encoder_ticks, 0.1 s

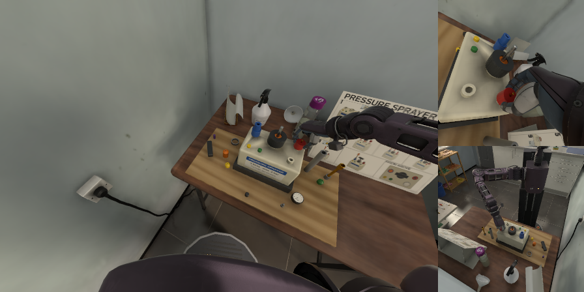R joints 111 69 -125 110 92 -36 1, 483 -239 189, 0 0 -100, 79 62 0, 24, tips 12 21 104, 20 58 105, 5 57 105, -8 34 54, -18 33 49. Torso joints 648. Base. Camera 124 7 611, 59 8 -80, 12 -99 0
3312,2830,625,3299,3090,1638,2058,24,12,21,104,20,58,105,5,57,105,-8,34,54,-18,33,49,648,0,0,2048

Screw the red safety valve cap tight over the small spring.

3216,2844,743,3375,2798,1534,2479,8,18,59,84,18,37,98,5,38,95,-8,34,51,-17,34,47,651,0,0,2048
